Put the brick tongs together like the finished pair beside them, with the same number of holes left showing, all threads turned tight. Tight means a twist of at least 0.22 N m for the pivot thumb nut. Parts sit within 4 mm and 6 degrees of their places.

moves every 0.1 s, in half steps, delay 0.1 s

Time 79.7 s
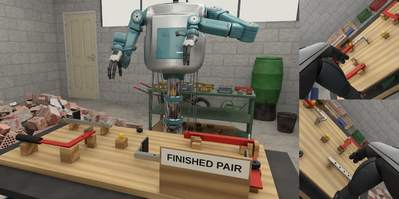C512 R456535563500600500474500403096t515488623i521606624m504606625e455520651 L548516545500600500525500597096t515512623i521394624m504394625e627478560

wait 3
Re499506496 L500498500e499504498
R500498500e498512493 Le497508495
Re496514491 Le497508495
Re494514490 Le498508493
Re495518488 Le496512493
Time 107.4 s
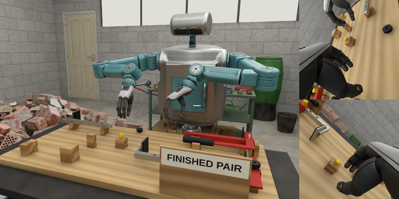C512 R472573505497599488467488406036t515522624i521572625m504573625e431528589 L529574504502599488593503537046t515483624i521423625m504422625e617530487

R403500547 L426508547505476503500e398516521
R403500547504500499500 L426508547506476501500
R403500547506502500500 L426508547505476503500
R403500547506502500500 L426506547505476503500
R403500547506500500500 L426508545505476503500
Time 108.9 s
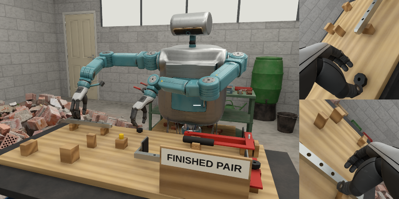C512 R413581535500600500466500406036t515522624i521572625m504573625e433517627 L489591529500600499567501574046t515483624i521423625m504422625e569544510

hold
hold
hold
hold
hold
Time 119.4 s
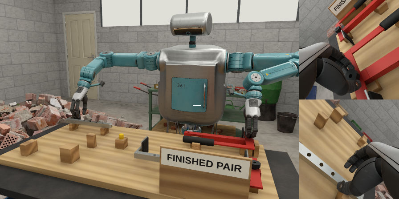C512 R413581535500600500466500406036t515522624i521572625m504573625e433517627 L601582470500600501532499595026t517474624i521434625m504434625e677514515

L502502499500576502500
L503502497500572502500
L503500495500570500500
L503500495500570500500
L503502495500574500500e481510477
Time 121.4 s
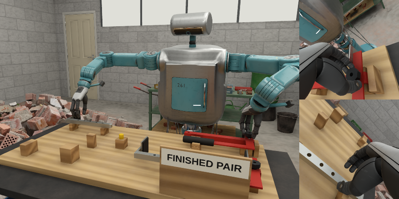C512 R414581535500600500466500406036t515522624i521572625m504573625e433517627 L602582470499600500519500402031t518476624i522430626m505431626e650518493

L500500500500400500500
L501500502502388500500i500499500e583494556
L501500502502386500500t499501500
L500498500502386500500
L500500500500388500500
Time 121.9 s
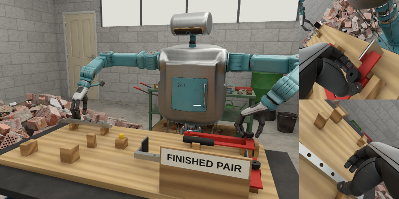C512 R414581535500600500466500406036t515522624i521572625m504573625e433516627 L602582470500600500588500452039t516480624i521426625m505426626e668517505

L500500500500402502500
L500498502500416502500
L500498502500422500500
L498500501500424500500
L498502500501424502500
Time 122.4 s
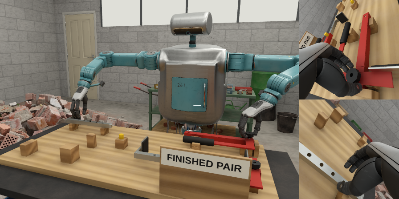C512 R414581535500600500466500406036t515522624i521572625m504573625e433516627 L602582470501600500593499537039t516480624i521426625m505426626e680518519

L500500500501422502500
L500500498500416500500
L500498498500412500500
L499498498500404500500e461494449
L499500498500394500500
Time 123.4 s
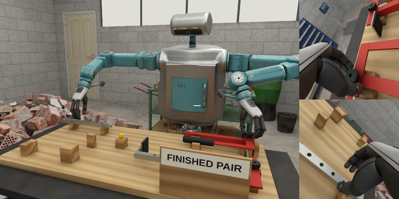C512 R414581535500600500466500406036t515522624i521572625m504573625e433517627 L602582470499600500446499584039t516480624i521426625m505426626e660518499

L500500502502442499500e453482475
L500500500500474498500i500506500m500506500
L500500500500498500500t500496500i500505500m500502499
L500500500500522500500t500496500i500501500
L498500500500540500500t501500500i500502499m500502499
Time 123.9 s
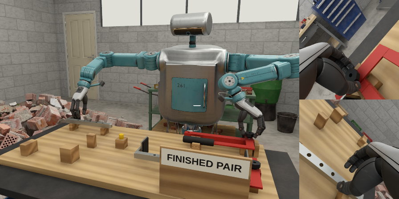C512 R414581534500600500466500406036t515522624i521572625m504573625e433517627 L602582470499600500414499551029t515475624i521431626m504432626e649517493

L500500500500564500500t500496499i499505499m501504499e542488523
L500502500500592500500t500492498i499508498m501505499
L501500502500608500500t499489497i499508498
L501500502500612500500i500506498
L502500500500612502500t499489497i500507498m500505499
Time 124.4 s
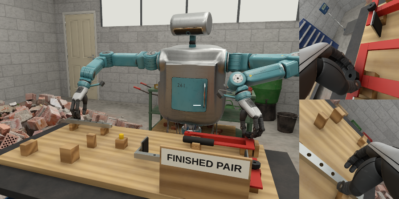C512 R414581535500600500466500406036t515522624i521572625m504573625e433517627 L602582470500600501465499594026t516474624i521434625m504433625e663515501

L502500500500610502500
L502500499500602502500i500506499
L502500499500590502500
L502500499500580502500
L503500497500576502500
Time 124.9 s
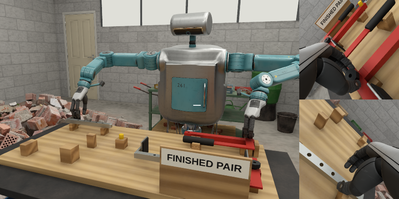C512 R414581535500600500466500406036t515522624i521572625m504573625e433517627 L602582470500600501557499582025t517474624i521434625m504434625e681517519

L501500496500574500500
L501500496500572500500t497489498e487490480
L501500494500574500500
L501500494500580500500
L500500494501588502500e462510453
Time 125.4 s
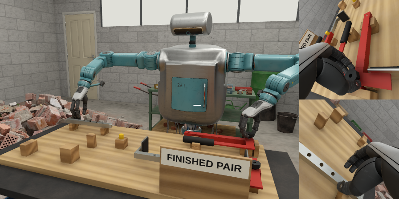C512 R414581535500600500466500406036t515522624i521572625m504573625e433517627 L602582471501600500596499527025t517474624i522434625m504434625e679516518

L500500494501598502500
L499500496500606502500
L497500495500612500500
L495500495500614500500e414500433
L495500495502614500500t496490497
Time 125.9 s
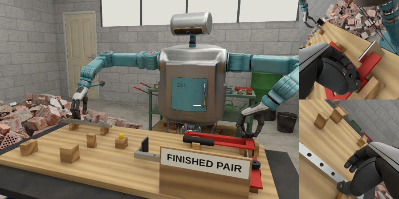C512 R414581535500600500466500406036t515522624i521572625m504573625e433517627 L603582471500600500580500440025t517474624i522434625m504434626e666519503

L495498497500608500500t496492498i500505499m500503499e414492449
L495498497500580500500t499497499i500502499m500501499
L494500499500548500500t500501500i500499500m500499500
L494500499500522500500t500502500
L494498499500508500500t499502500i500499500m500499500
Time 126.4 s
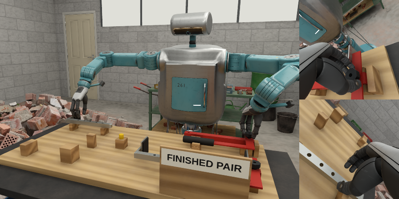C512 R414581535500600500466500406036t515522624i521572625m504573625e433516627 L603583470499600500512500401027t518474624i522433625m504433626e649518493

Lt499503500i500498500m500498500
Lt499505500i500495500m500494500
Lt498505500i499494500m500494500
Lt498503500i499496500
hold
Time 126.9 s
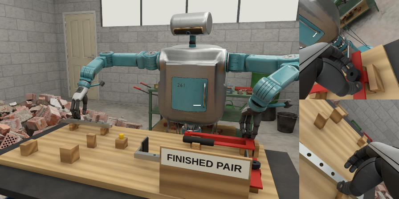C512 R413581535500600500466500406036t515522624i521572625m504573625e433516627 L602582470499600500508500400037t517480624i522427626m504428626e648517492

L501502502500494498500
L501502502500488498500i500501500
L502502500502472499500
L500500500500454500500e530496514
L502500500500428500500
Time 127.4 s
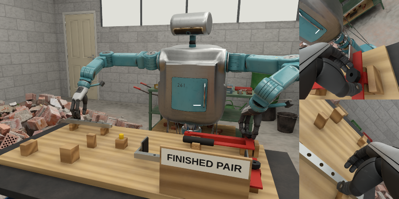C512 R414581535500600500466500406036t515522624i521572625m504573625e433516627 L602583470500600501519501402040t515481624i521426626m504426626e650518493

L502500500500404500500
L502500500500390500500e581496554
L500500500500386500500
L500498500500386500500
L500500500498390500500
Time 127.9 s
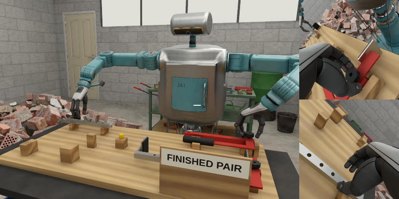C512 R414581535500600500466500406036t515522624i521572625m504573625e433516627 L602583470501600501587499451040t515481624i521426626m504426626e667517505

L500500500498402501500
L500500502500414502500
L500498502500420500500
L500500502500422500500
L500500500500424502500
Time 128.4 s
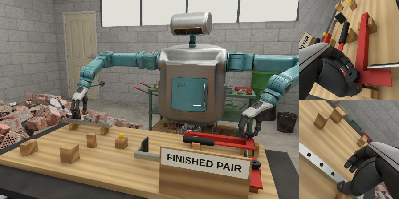C512 R414581535500600500466500406036t515522624i521572625m504573625e433516627 L602583470501600501593499536040t515481624i521426626m504426626e680518519

L498500500500424500500
L498500500500420500500
L499500498500416500500e482496473
L501498496498408500500
L501498496498396500500
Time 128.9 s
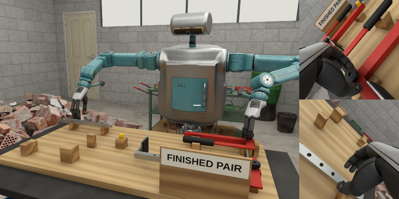C512 R414581535500600500466500406036t515522624i521572625m504573625e433517627 L602583471501600502546498589040t515481624i521426626m504426626e680518518

L499500498498388500500e428498420
L499500498500386500500
L500500500500386498500e404500424
L500502502500386498500
L500500500500402498500t500495500i500506500m500506500e421496455
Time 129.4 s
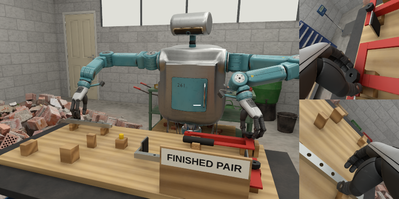C512 R414581535500600500466500406036t515522624i521572625m504573625e433517627 L602583470499600501450499586040t515481624i521426626m504426626e661518499

L500500502500436498500e447482474
L500498500500468498500i500506500m500506500
L500502500502494500500t500496500i500504500m500505500
L500502500502516500500t500496500i500501500e507492504
L500502502500536500500t500499499i500503499m500501499
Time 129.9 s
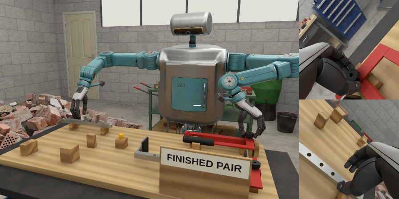C512 R413581535500600500466500406036t515522624i521572625m504573625e433517627 L602583470500600501414500551029t516476624i521432626m504433626e649516493

L500500500500560500500t500496499i500506499m500501499
L500502500500586500500t499492498i499508498m500503499
L500500500500604502500t499491498i499508498m500503499
L501500502500612502500t499490498
L501500502500612500500t500489498i500508498m500503499
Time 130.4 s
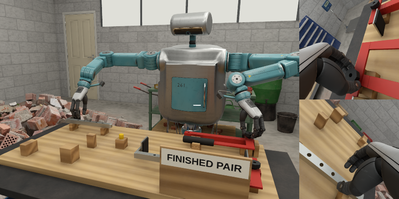C512 R414581535500600500466500406036t515522624i521572625m504573625e433516627 L602583470500600501461499592027t516475624i521433626m504434625e662515501

L501500502500610500500
L502500500502604500500t499490498
L502500500501592502500t499491498
L502500500501582502500
L502500500501578502500
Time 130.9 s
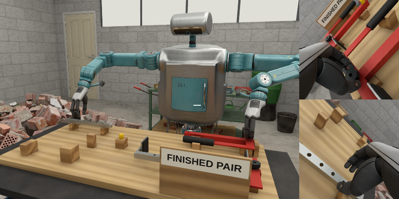C512 R414581535500600500466500406036t515522624i521572625m504573625e433516627 L602583470501600501554499584026t516474624i521433626m504434625e680517519

L500500498501574502500
L500500498500572500500e490488483
L500500498500574500500
L500500498500580500500e477506469
L500500498500586502500
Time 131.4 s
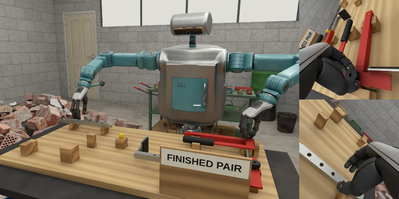C512 R414581535500600500466500406036t515522624i521572625m504573625e433517627 L602583470501600501595499530026t516474624i521433626m504434625e680516518

L500500498501596502500
L500500498500606500500
L499500498500612500500e425500431
L498500500500614500500
L498500500500614500500
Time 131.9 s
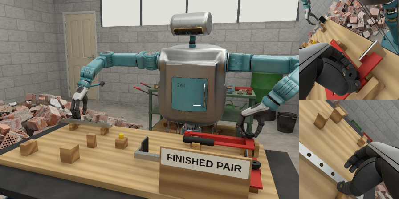C512 R414581535500600500466500406036t515522624i521572625m504573625e433517627 L602583470500600500582500443026t516474624i522433626m504434625e666518504

L498500500500612498500t499491498i499507498m501503499e414494449
L498500500500590498500t499496499i500503499m500501499
L498500500500556498500t499500500i500499500m500499500
Lt500501500i500499500
L498500500500500498500t500501500i500498500m500498500
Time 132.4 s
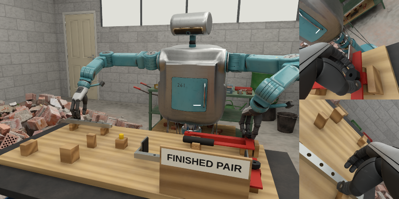C512 R414581535500600500466500406036t515522624i521572625m504573625e433516627 L602583470500600501512501401028t516475624i522433626m504433625e649517493

L498500500500478498500t499502500i500498500m500497500e509492504
L500500500498460500500t499504500i500496500m500495500
L502500500498432500500t499505500i500494500m500494500
L502500500500406500500t499503500
L502500500500392500500i500498500e580500551
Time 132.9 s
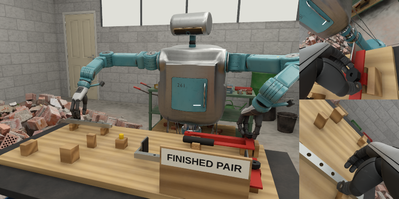C512 R413581535500600500466500406036t515522624i521572625m504573625e433517627 L602583470500600500539500408036t516479624i522428626m504428625e654517495

L500500500500388500500
L500500502500388500500
L502500500500388500500
L502500500500396500500
L500500500500412502500
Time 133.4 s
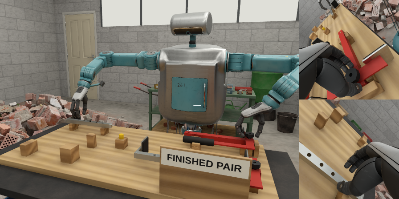C512 R414581535500600500466500406036t515522624i521572625m504573625e433516627 L602583470501600501599499486040t515481624i522426626m504426625e674517511

L498500501500420502500
L500500502500422500500
L500498502500424500500
L500500500500424500500
L499500498500420500500
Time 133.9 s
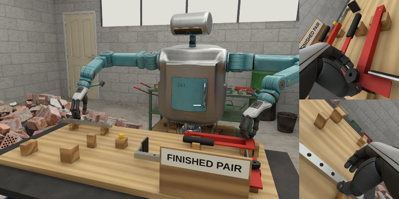C512 R414581535500600500466500406036t515522624i521572625m504573625e433516627 L602583471501600501581499558040t515481624i522426626m504426625e682518521

L499500498500416500500e480494472
L499498498498410500500
L501498496498400500500
L500500498498390500500
L500500498498386500500e412498417
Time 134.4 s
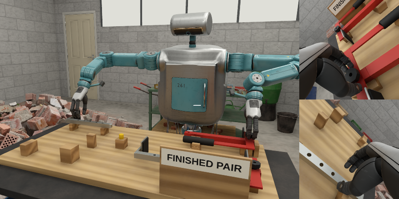C512 R414581535500600500466500406036t515522624i521572625m504573625e433517627 L602583470500600501514499599040t515481624i522426626m504426625e675517512

L499500498500386498500
L500500500500386498500e405504434
L500502502500396498500t500496500i499505500m500504500
L498500501500428498500t500495500i499506500m500505500e446496470
L500502502502460499500t500495500i500506500e465488485
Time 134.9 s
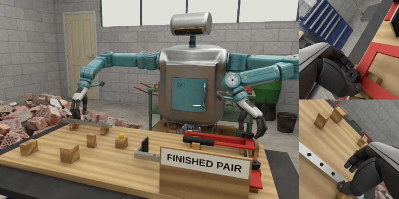C512 R413581535500600500466500406036t515522624i521572625m504573625e433517627 L602583470500600500423500564039t515480624i521427626m504426625e653518495

L500500500t500495500i500505500m500505500
L500500500500496500500t500496500i500502500m500504500
Lt500499500i500503499m501500500
Lt500496499i500506499m500500499
L500502502500502500500t500494498i500506498
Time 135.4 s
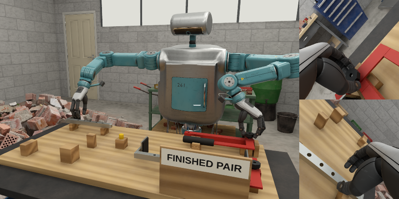C512 R414581535500600500466500406036t515522624i521572625m504573625e433516627 L602583470500600500413500549029t515475625i521432626m504432625e649516493

L500502502500508500500t500495499
L500502500502516500500t500494499i499507499m500502500
L500500500502532500500t500493499i499507499
L500500500500554500500i499508499
L500502500500582502500t500491499i500508498m500502500e559490534
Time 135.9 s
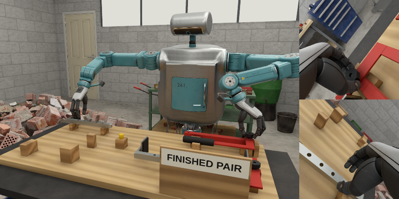C512 R414581535500600500466500406036t515522624i521572625m504573625e433516627 L602583470500600501420500560027t516475624i521432626m504433625e651516494

L500502500500602502500t500491498i500509498
L501500502500610500500t500489497m500503499
L501500502500612500500t500488497i499509497
L502502500502610500500t500489497
L502502500501606502500
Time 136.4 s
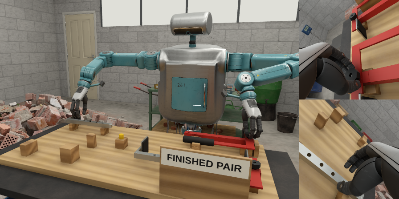C512 R414581535500600500466500406036t515522624i521572625m504573625e433516627 L602583470501600501498499600026t516474624i521433626m504433625e671516508

L502500500501594502500
L502500500500584502500
L502502500500578502500e509494513
L502500499502574500500
L500500498502572500500
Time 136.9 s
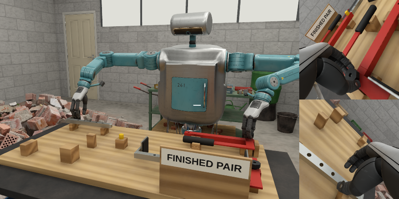C512 R414581535500600500466500406036t515522624i521572625m504573625e433516627 L602583471500600500574499567026t516473624i521433625m504433625e681517521

L500500498500574500500
L502500499500580500500e477506469
L500500498500586500500
L500500498500594502500
L500500498500604500500
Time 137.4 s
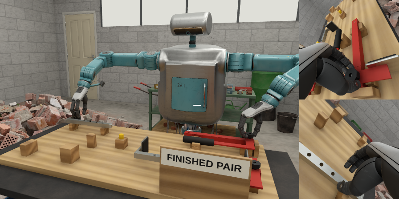C512 R413581535500600500466500406036t515522624i521572625m504573625e433517627 L602583470501600501600499502026t516474624i521433625m504433625e677517514

L499500498500610500500
L498500500500614500500
L498500500500614500500e415502439
L498500500500614498500t498490498m501503499
L498498500500596498500t499495499i500505499m500501499e427492461
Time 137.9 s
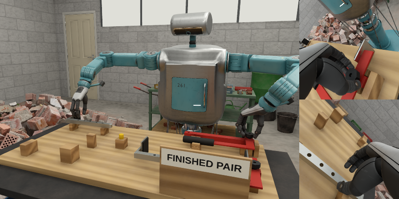C512 R414581534500600500466500406036t515522624i521572625m504573625e433517627 L602583470499600500556501417026t516474624i521433625m504434625e659518498

L498500500500564498500t500499500i500499500m499500500
L498500500500530498500t500501500m500499500
L498500500500504498500i500498500m500498500
L500500500499482498500t499502500i500498500m500497500
L500500500499464498500t499502500i500497500m500496500e522496510
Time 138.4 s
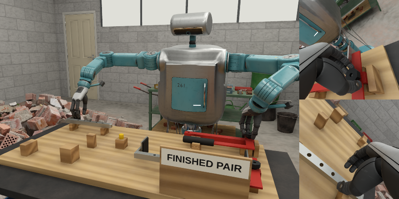C512 R414581535500600500466500406036t515522624i521572625m504573625e433517627 L602583470499600501511501401029t517476624i521431626m504433625e648517493

L500500500500440498500t499504500i500496500m500496500
L502500500500410500500t499503500m500497500
L502500500500394500500m500497501e582498552
L502500500500388500500t499501500
L500500500500388500500
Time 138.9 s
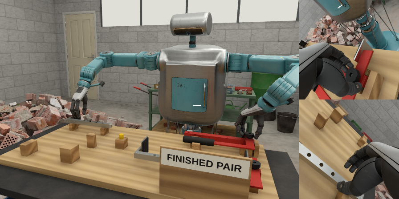C512 R414581535500600500466500406036t515522624i521572625m504573625e433517627 L602583470501600500569500428038t516480624i521427626m503428625e661517500

L500500500500388500500m501499500e573496570
L502500500500394500500
L500500502498408500500
L500500502498420500500
L500498500500424502500
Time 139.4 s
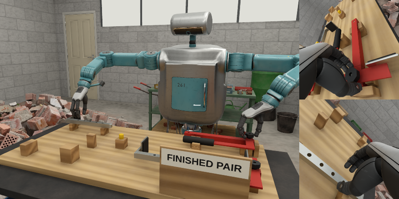C512 R414581535500600500466500406036t515522624i521572625m504573625e433516627 L602583470501600501599498517039t516480624i521426626m504426625e678517516

L500500500500424502500
L500500500500424500500
L498500500500422500500
L500500500500416500500
L499498498498410500500
